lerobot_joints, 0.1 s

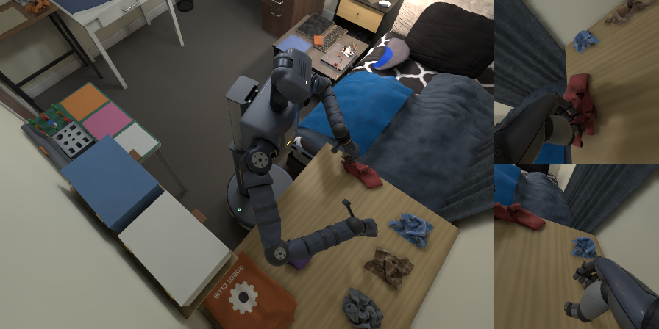R joints 68 49 -80 100 67 -49 13, 565 -155 113, 0 0 -100, 75 66 0, 45, tips 15 17 125, 21 77 126, 4 77 125, -13 78 122, -28 79 109. L joints 9 49 -42 131 9 -77 58, 406 198 30, 1 0 -100, -100 0 -1, 0, tips 16 -44 122, 21 -59 124, 3 -52 125, -12 -51 122, -28 -53 109. Torso joints 721. Base. Camera 280 -610 1310, -24 37 -90, 87 49 -3
{"right_j1.pos": 67.9, "right_j2.pos": 49.0, "right_j3.pos": -80.1, "right_j4.pos": 100.3, "right_j5.pos": 66.9, "right_j6.pos": -49.4, "right_j7.pos": 12.7, "right_grip.pos": 47, "right_thumb_x.pos": 14.9, "right_thumb_y.pos": 16.7, "right_thumb_z.pos": 124.6, "right_index_x.pos": 21.0, "right_index_y.pos": 77.0, "right_index_z.pos": 125.8, "right_middle_x.pos": 4.1, "right_middle_y.pos": 77.1, "right_middle_z.pos": 125.0, "right_ring_x.pos": -12.9, "right_ring_y.pos": 77.5, "right_ring_z.pos": 122.0, "right_little_x.pos": -27.9, "right_little_y.pos": 79.0, "right_little_z.pos": 108.9, "left_j1.pos": 8.6, "left_j2.pos": 48.7, "left_j3.pos": -42.3, "left_j4.pos": 130.9, "left_j5.pos": 9.5, "left_j6.pos": -76.8, "left_j7.pos": 58.1, "left_grip.pos": 0, "left_thumb_x.pos": 16.3, "left_thumb_y.pos": -44.3, "left_thumb_z.pos": 121.9, "left_index_x.pos": 20.6, "left_index_y.pos": -59.5, "left_index_z.pos": 124.1, "left_middle_x.pos": 2.8, "left_middle_y.pos": -51.7, "left_middle_z.pos": 125.2, "left_ring_x.pos": -12.5, "left_ring_y.pos": -51.2, "left_ring_z.pos": 121.9, "left_little_x.pos": -27.9, "left_little_y.pos": -53.3, "left_little_z.pos": 109.5, "t1.pos": 720.6, "forward.pos": 0.0, "left.pos": 0.0, "turn_left.pos": 0.0}

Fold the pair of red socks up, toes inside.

{"right_j1.pos": 67.9, "right_j2.pos": 49.0, "right_j3.pos": -80.1, "right_j4.pos": 100.3, "right_j5.pos": 66.9, "right_j6.pos": -49.4, "right_j7.pos": 12.7, "right_grip.pos": 47, "right_thumb_x.pos": 15.2, "right_thumb_y.pos": 15.9, "right_thumb_z.pos": 124.6, "right_index_x.pos": 21.4, "right_index_y.pos": 77.8, "right_index_z.pos": 125.1, "right_middle_x.pos": 3.8, "right_middle_y.pos": 77.0, "right_middle_z.pos": 125.2, "right_ring_x.pos": -12.8, "right_ring_y.pos": 77.7, "right_ring_z.pos": 122.1, "right_little_x.pos": -27.9, "right_little_y.pos": 79.0, "right_little_z.pos": 108.9, "left_j1.pos": 12.7, "left_j2.pos": 48.0, "left_j3.pos": -41.1, "left_j4.pos": 130.5, "left_j5.pos": 15.2, "left_j6.pos": -79.9, "left_j7.pos": 55.3, "left_grip.pos": 0, "left_thumb_x.pos": 19.1, "left_thumb_y.pos": -68.9, "left_thumb_z.pos": 108.9, "left_index_x.pos": 20.3, "left_index_y.pos": -45.0, "left_index_z.pos": 119.0, "left_middle_x.pos": 4.7, "left_middle_y.pos": -42.1, "left_middle_z.pos": 119.9, "left_ring_x.pos": -12.5, "left_ring_y.pos": -51.1, "left_ring_z.pos": 121.9, "left_little_x.pos": -27.8, "left_little_y.pos": -53.3, "left_little_z.pos": 109.5, "t1.pos": 720.6, "forward.pos": 0.0, "left.pos": 0.0, "turn_left.pos": 0.0}
